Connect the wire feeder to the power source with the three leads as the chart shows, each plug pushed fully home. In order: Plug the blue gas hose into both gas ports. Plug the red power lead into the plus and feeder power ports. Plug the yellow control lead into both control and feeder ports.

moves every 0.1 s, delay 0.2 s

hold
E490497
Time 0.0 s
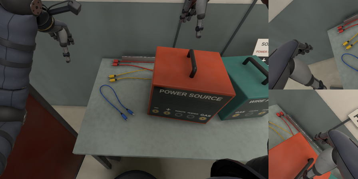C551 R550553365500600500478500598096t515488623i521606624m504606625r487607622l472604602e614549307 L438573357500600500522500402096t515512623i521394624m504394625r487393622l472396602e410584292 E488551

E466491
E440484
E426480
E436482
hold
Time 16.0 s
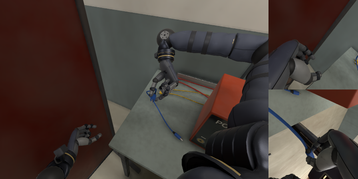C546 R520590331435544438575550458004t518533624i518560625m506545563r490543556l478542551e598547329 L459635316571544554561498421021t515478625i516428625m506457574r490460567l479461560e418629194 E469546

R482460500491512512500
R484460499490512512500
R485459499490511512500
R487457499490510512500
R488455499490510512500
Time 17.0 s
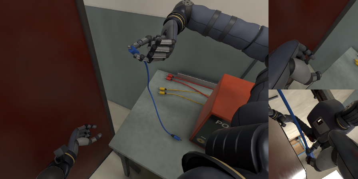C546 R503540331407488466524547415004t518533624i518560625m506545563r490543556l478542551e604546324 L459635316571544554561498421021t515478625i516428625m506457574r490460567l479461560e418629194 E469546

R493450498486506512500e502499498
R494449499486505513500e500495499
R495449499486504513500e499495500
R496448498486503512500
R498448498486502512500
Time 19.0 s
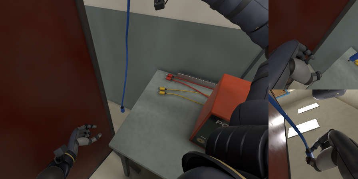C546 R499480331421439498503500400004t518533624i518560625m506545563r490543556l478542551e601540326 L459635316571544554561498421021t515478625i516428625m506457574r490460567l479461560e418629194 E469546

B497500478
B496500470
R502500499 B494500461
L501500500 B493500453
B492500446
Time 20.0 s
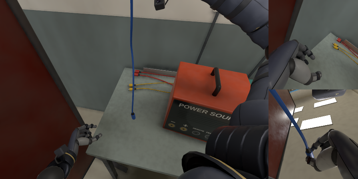C546 R499480331421439498503500400004t518533624i518560625m506545563r490543556l478542551e601540326 L459635316571544554561498421021t515478625i516428625m506457574r490460567l479461560e418629194 E469546

Rt500518494 B488501419
R500499499500501500500 B488501418
B488501417
R500500499 L500500500 B488501417
B488501418
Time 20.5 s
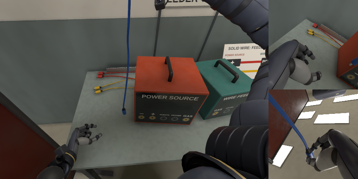C546 R499479332421439498503500400004t517533624i518560625m506545563r490543556l478542551e601540326 L459635316571544554561498421021t515478625i516428625m506457574r490460567l479461560e418629194 E469546

B488501420
B489501423
B489501427
B490501432
B491501437
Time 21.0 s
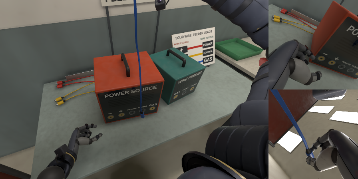C546 R499480331421439498503500400004t517533624i518560625m506545563r490543556l478542551e601540325 L459635316571544554561498421021t515478625i516428625m506457574r490460567l479461560e418629195 E469546

L499500499 B492501443
R498499500 B492501451
B494501458
B495500466
R498500500 B496500474
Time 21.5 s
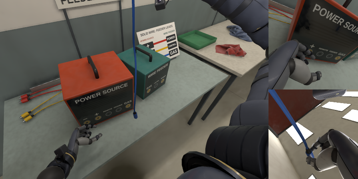C546 R499479331421439498503500400004t517533624i518560625m506545563r490543556l478542551e601540326 L459635316571544554561498421021t515478625i516428625m506457574r490460567l479461560e418629195 E469546

R498500500500499500500t502519494 B497500482
R498500500 L498500499 B499500490
hold
hold
hold
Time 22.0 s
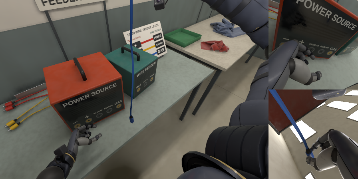C546 R499480331421438498503500400004t517533624i518560625m506545563r490543556l478542551e600540326 L459635316571544554561498421021t515478625i516428625m506457574r490460567l479461560e418629194 E469546

L501500500
hold
hold
hold
hold
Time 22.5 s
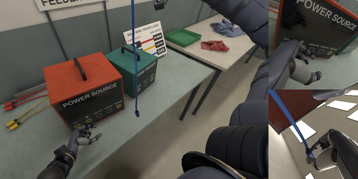C546 R499480331421438498503500400004t517533624i518560625m506545563r490543556l478542551e600540326 L459635316571544554561498421021t515478625i516428625m506457574r490460567l479461560e418629194 E469546

hold
hold
hold
hold
hold
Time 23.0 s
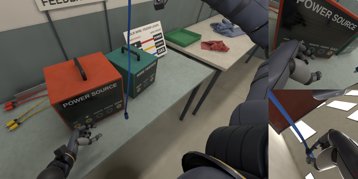C546 R499480331421439498503500400004t517533624i518560625m506545563r490543556l478542551e600540326 L459635316571544554561498421021t515478625i516428625m506457574r490460567l479461560e418629194 E469546

hold
hold
hold
hold
Rt503519493
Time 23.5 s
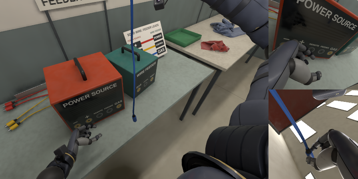C546 R499480331421439498503500400004t517533624i518560625m506545563r490543556l478542551e601540326 L459635316571544554561498421021t515478625i516428625m506457574r490460567l479461560e418629194 E469546

hold
hold
hold
hold
hold
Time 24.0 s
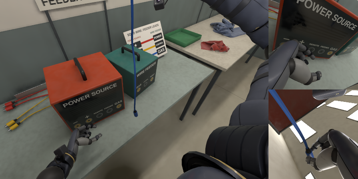C546 R499480331421439498503500400004t518533624i518560625m506545563r490543556l478542551e601540326 L459635316571544554561498421021t515478625i516428625m506457574r490460567l479461560e418629194 E469546

hold
hold
hold
hold
hold
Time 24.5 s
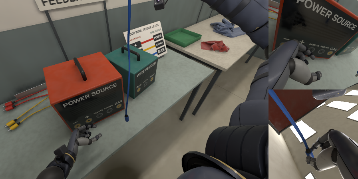C546 R499480331421439498503500400004t518533624i518560625m506545563r490543556l478542551e601540326 L459635316571544554561498421021t515478625i516428625m506457574r490460567l479461560e418629194 E469546

hold
hold
hold
hold
hold
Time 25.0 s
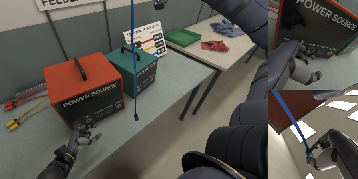C546 R499480331421439498503500400004t518533624i518560625m506545563r490543556l478542551e601540326 L459635316571544554561498421021t515478625i516428625m506457574r490460567l479461560e418629194 E469546

hold
hold
hold
hold
hold
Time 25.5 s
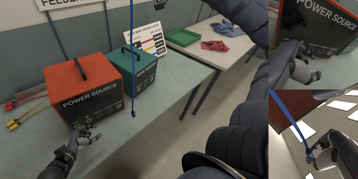C546 R499480331421439498503500400004t518533624i518560625m506545563r490543556l478542551e601540326 L459635316571544554561498421021t515478625i516428625m506457574r490460567l479461560e418629194 E469546

hold
hold
hold
hold
hold
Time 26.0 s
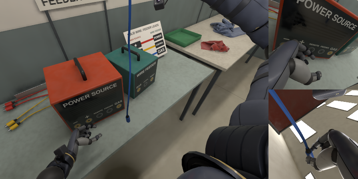C546 R499480331421439498503500400004t518533624i518560625m506545563r490543556l478542551e601540326 L459635316571544554561498421021t515478625i516428625m506457574r490460567l479461560e418629194 E469546

hold
hold
hold
hold
hold
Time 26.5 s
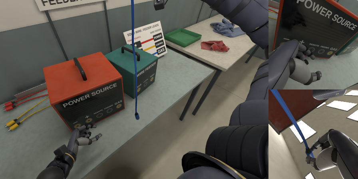C546 R499480331421439498503500400004t518533624i518560625m506545563r490543556l478542551e601540326 L459635316571544554561498421021t515478625i516428625m506457574r490460567l479461560e418629194 E469546

Rt501519493
R497500499 L501500499500500501500
R489500498500498500500 L506501496500502504500
R478500496500497500500 L511502492499503508500
R468500494500496500500 L512501489497504513500
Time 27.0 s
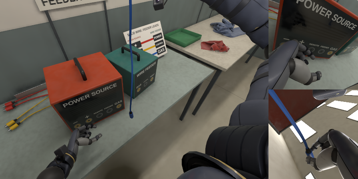C546 R497480331421439497505500400004t518533624i518560625m506545563r490543556l478542551e599539327 L460635315571546553560499420021t515478625i516428625m506457574r490460567l479461560e418629194 E469546

R461500492500495500500 L511498488495505515500
R459500492500494500500 L506495490492505514500
R459501493500494500500e465486516 L498492492490505513500
R460503493500495500500 L489489495488506512500
R461508492500495500500 L480487498487506510500
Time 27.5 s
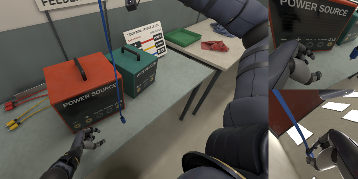C546 R477480327422439489514500401004t518533624i518560625m506545563r490543556l478542551e583534336 L464634310561568541553504415021t515478625i516428625m506457574r490460567l479461560e415628198 E469546

R465517493500494500500 L469486503487507507500
R472526495500494500500 L461488508488508504500
R481533497500494500500 L455495513492509500500
R489538499500495500500e488511506 L454504514497510496500
R496540500500495500500 L458515511503510493500
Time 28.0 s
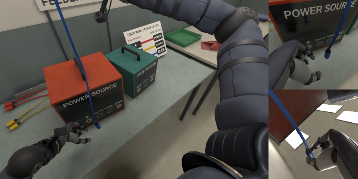C546 R461491323424438480525500403004t518533624i518560625m506545563r490543556l478542551e568535342 L447630311557580518541491409021t515478625i516428625m506457574r490460567l479461560e398617210 E469546

R499540499500494500500 L465524506507508492500
R500540500500494500500 L473529502509506492500
R500538500500494499500 L479528500509505492500
R500531501500495499500e494511503 L485522499507504494500
R500522500500497500500e494506502 L491515499505502497500
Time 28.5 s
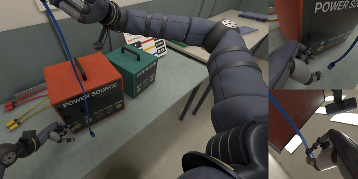C546 R460512323426439473535499406004t518533624i518560625m506545563r490543556l478542551e565544345 L429641314570570517526497404021t515478625i516428625m506457574r490460567l479461560e393612203 E469546

R500511499e496502501 L496507499
R500503499 L500503499
L500500500500500500500
hold
hold
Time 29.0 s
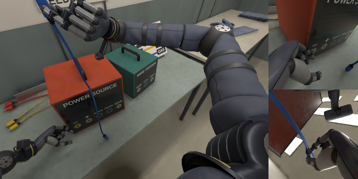C546 R460518323427438471537499407004t518533624i518560625m506545563r490543556l478542551e563546345 L427645314572567518524500403021t515478625i516428625m506457574r490460567l479461560e394613202 E469546

hold
hold
hold
hold
hold
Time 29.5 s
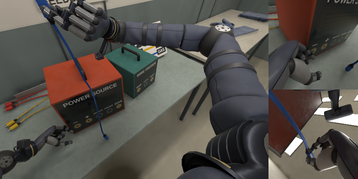C546 R460518323427439471537499407004t518533624i518560625m506545563r490543556l478542551e563546345 L427645314572567518524500403021t515478625i516428625m506457574r490460567l479461560e394613202 E469546

hold
hold
hold
hold
L509504500502502499500
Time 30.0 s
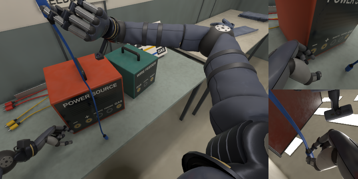C546 R460518323427439471537499407004t518533624i518560625m506545563r490543556l478542551e563546345 L427645314572567518524500403021t515478625i516428625m506457574r490460567l479461560e394613202 E469546

L518508501504503497500
L527513502505502495500
L532515503504501494500
L535516503503500493500
L533515503501499492500
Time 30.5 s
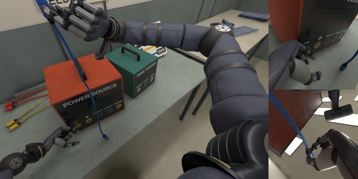C546 R460518323427439471537499407004t518533624i518560625m506545563r490543556l478542551e563546345 L437650315577561520521505402021t515478625i516428625m506457574r490460567l479461560e399618202 E469546

L527513502500498493500
L520509501499498494500
L510504500
L503502500
hold
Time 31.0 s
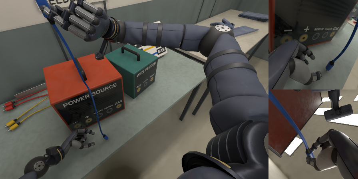C546 R460518323427439471537499407004t518533624i518560625m506545563r490543556l478542551e563546345 L450655316583552522524502403021t515478625i516428625m506457574r490460567l479461560e407624203 E469546

hold
L510501502501500499500
L521503504502500498500
L523505504
L519505504
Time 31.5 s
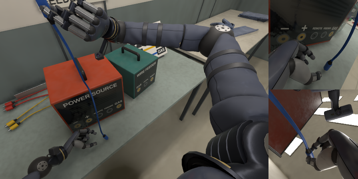C546 R460518323427439471537499407004t518533624i518560625m506545563r490543556l478542551e564546345 L455656317583550522524503403021t515478625i516428625m506457574r490460567l479461560e410626204 E469546

L516504504501500500500
L514502503
L511500502
L508499501
L504499501
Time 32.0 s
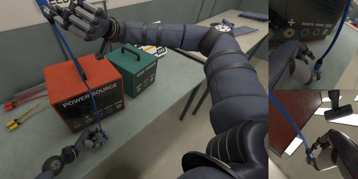C546 R460518323427439471537499407004t518533624i518560625m506545563r490543556l478542551e564546345 L462658319584550523524504403021t515478625i516428625m506457574r490460567l479461560e414628206 E469546

hold
hold
hold
Lt500494500i500504500
hold
Lt500494500i500505500
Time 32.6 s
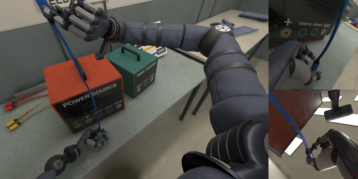C546 R460518323427439471537499407004t518533624i518560625m506545563r490543556l478542551e563546345 L464657320584550523524504403020t515477625i516428625m506457574r490460567l479461560e415628207 E469546

Lt499495500i499505500
Lt499495500i499505500
Lt500496500i500505500
Lt500495500i500505500
Lt500495500i500506500
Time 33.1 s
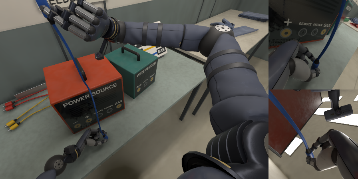C546 R460518323427439471537499407004t518533624i518560625m506545563r490543556l478542551e563546345 L464657320584550523524504403007t515468625i515436626m506457574r490460567l479461560e415628207 E469546

Lt501496499i501504499r500500499
Lt501489496i502511496m500500498r500500497l500499498
Lt502482493i503518493m500500497l500500497
Lt502480492i503519492m500500497r500500497
Lt502480493i503519493m500500497r500500497l501500498
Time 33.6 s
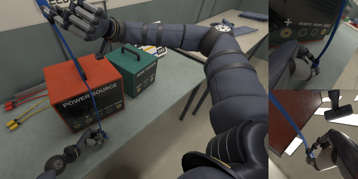C546 R460518323427439471537499407004t518533624i518560625m506545563r490543556l478542551e563546345 L464657320584550523524504403004t515466624i516439625m506456573r490460564l479461558e415628207 E469546

Lm500500497r500500497l501499498
R500497500 L500497500t502480493m500500497r500500497l501499498
R500492500 L500493500m500500497r500500497l500500498
R500488499 L500488500
R500485499 L500485499m500500497r500499497l500500498
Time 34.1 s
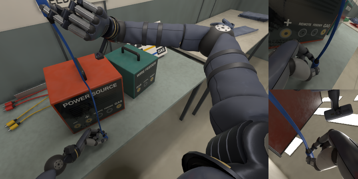C546 R460517323427439471537499407004t518533624i518560625m506545563r490543556l478542551e563545345 L464656320584550523524504403003t515466624i515439625m506456568r490460560l479460554e415628207 E469546

R500486500 L500487499
L500493500m500500497l500499498
hold
Lm500499498r499499499l500499499
hold
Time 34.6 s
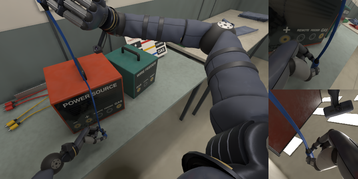C546 R460512323427439471537499407004t518533624i518560625m506545563r490543556l478542551e563543345 L464651320584550523524504403003t515466624i515439625m507456564r491459557l479459552e414628206 E469546

R505502504501499498500 L499495498501501502500
R514505513503499494500 L497487496504502505500r500498499l500499500
R523510522505500489500 L495479494506504509500
R530518528506501486500e527492491 L495473493508506513500
R532525530506503484500 L496471493509507515500
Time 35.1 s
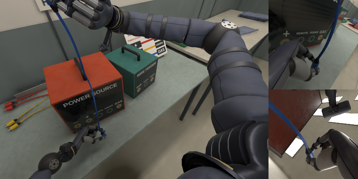C546 R465515329422446468538500407004t518533624i518560625m506545563r490543556l478542551e568543344 L463646318580555523520511403004t515466624i515439625m507455563r490457556l478458551e411626205 E469546

R531530529505505483500 L497472493509507515500
R528533526504507483500 L498474494509507514500
R526535524503508483500 L499476496509507514500
R524537522502509484500 L501478497508507515500
R523538520501510485500e523503488 L502480499508507515500
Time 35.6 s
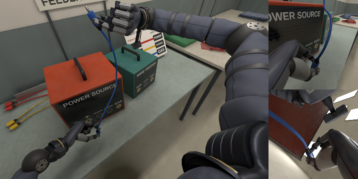C546 R480532344407475474528497404004t518533624i518560625m506545563r490543556l478542551e583543338 L460633315566572524502530405004t515466624i515439625m507455563r490457556l478458551e404621206 E469546

R522539519500511484500e522501487 L503482500509507515500
R520539518500511484500 L504485501509507515500
R519541517500511485500 L505487503508506515500
R518542516500511485500 L506488505508506515500
R518543515499512485500 L508491506508507515500
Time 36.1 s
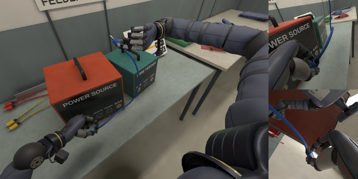C546 R491554355400503493507493400004t518533624i518560625m506545563r490543556l478542551e594545332 L461624316546584529481542411004t515466624i515439625m507455563r490457556l478458551e400618212 E469546

R517543515499512486500 L509494507508507515500
R516544514499512486500 L510497509508506515500
R515545514498512485500 L511498510508506516500
R515546514498512486500e507503494 L512501512508506516500
R514546514498512486500e505503496 L514504514508506516500
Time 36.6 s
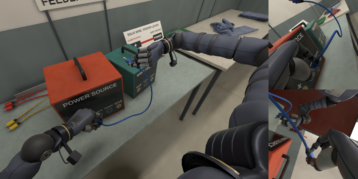C546 R500579364406529515482492402004t518533624i518560625m506545563r490543556l478542551e601549327 L465621320525589538457545421004t515466624i515439625m507455563r490457556l478458551e400617222 E469546

R514546514499513486500e504502496 L515506515507506516500
R514547513499513487500e504506497 L517509517507506516500
R513547512498512487500e502509500 L518511519507506516500
R512548512498512487500e499507501 L519514520507505516500
R512548512498512487500e498506504 L521517522507505516500
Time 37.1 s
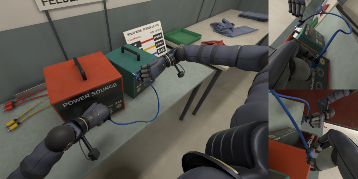C546 R508606372421552533459496409004t518533624i518560625m506545563r490543556l478542551e603552325 L473625330502588548436538433004t515466624i515439625m507455563r490457556l478458551e405616234 E469546

R511548512498513488500e496507505 L523520524506506516500
R511548512499513488500e492506506 L524522527506506516500
R511549511499512488500e490506507 L525525528506506516500
R510543510499510489500 L523524526505505515500
R507533508499508492500 L519520521504504512500
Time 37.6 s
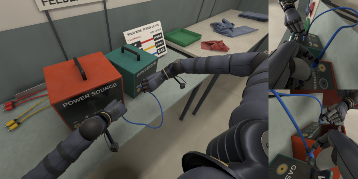C546 R515633379444568547440505421004t518533624i518560625m506545563r490543556l478542551e600555328 L484636344482579558420523444004t515466624i515439625m507455563r490457556l478458551e417616248 E469546

R504520504500505495500 L512513513503503507500
R502508501 L505505505
R500501499500501499500 L500500500500500500500
hold
hold
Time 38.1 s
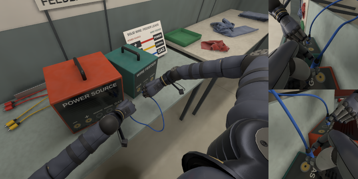C546 R518643382454573551434510426004t518533624i518560625m506545563r490543556l478542551e597557331 L490642350475574562416515448004t515466624i515439625m507455563r490457556l478458551e424616253 E469546

hold
hold
R500499500 L500500500
hold
hold
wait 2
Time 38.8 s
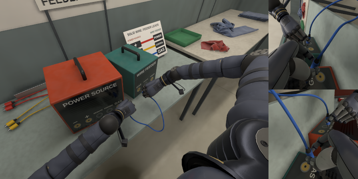C546 R518643382454573551434510426004t518533624i518560625m506545563r490543556l478542551e597557331 L490642350475575562416515448004t515466624i515439625m507455563r490457556l478458551e424615253 E469546

hold
R499502503 L498503501
R498505506t503527488i503474488 L496506503t503472488i505527488
R497507509499499499500t503530486i503471486 L493510504499501499500t504470486i506530485
R497509511t503531485 L491511506498501499500t504469486i506531485
R497509513i506470486 L490512506498501499500
R497509512499499499500t502530486 L492512505
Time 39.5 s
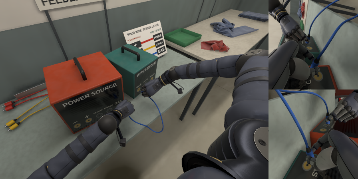C546 R517646386455574550434510425003t518535624i516560625m506545563r490543556l478542551e593559333 L487646352476576561416515449003t515465624i516439625m507455563r490457556l478458551e423615254 E469546

R498507509i506469485 L494509504499500499500
R498505506 L495507503499500499500
R499503503 L497503502t503477491i504524490m500500499
Rt501529487 Lt503485495i503516494l500500499
R500499500 Lt502486496i501515495
